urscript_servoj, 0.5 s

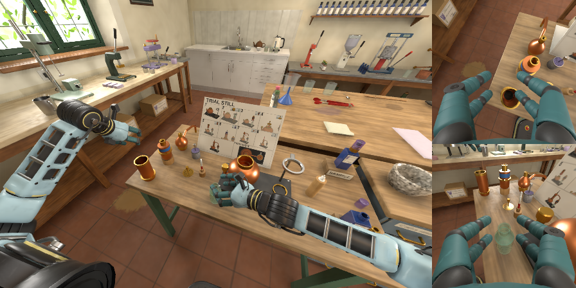R joints 55 39 -84 120 -150 27 -59, 422 91 128, 37 83 -41, 91 -41 0, 40, tips 18 -28 131, 19 28 131, -19 29 131, -19 -29 131. L joints -2 61 26 116 -125 91 -66, 477 482 219, 55 15 -82, 26 -97 0, 40, tips 19 28 131, 19 -28 131, -19 -28 131, -19 28 131. Torso joints 680. Base. Head 16 41. Camera 134 24 589, 72 21 -66, 27 -96 0
servoj([0.9525, 0.6858, -1.4596, 2.0972, -2.6161, 0.4692, -1.0285]) # right
rq_move(163) # right
set_thumb([0.018, -0.028, 0.131]) # right
set_index([0.019, 0.028, 0.131]) # right
set_middle([-0.019, 0.029, 0.131]) # right
set_ring([-0.019, -0.029, 0.131]) # right
servoj([-0.0323, 1.0613, 0.4582, 2.0298, -2.1847, 1.5815, -1.1570]) # left
rq_move(164) # left
set_thumb([0.019, 0.028, 0.131]) # left
set_index([0.019, -0.028, 0.131]) # left
set_middle([-0.019, -0.028, 0.131]) # left
set_ring([-0.019, 0.028, 0.131]) # left
set_torso([0.680])
set_base([0.000, 0.000, 0.0000])
set_head([0.2775, 0.7165])

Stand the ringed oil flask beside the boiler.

servoj([0.9250, 0.5872, -1.4621, 1.9885, -2.6482, 0.4576, -1.0364]) # right
rq_move(197) # right
set_thumb([0.018, -0.021, 0.131]) # right
set_index([0.019, 0.022, 0.131]) # right
set_middle([-0.019, 0.021, 0.131]) # right
set_ring([-0.019, -0.022, 0.131]) # right
servoj([-0.0328, 1.0608, 0.4593, 2.0313, -2.1846, 1.5822, -1.1567]) # left
set_ring([-0.019, 0.029, 0.131]) # left
set_head([0.2758, 0.7169])
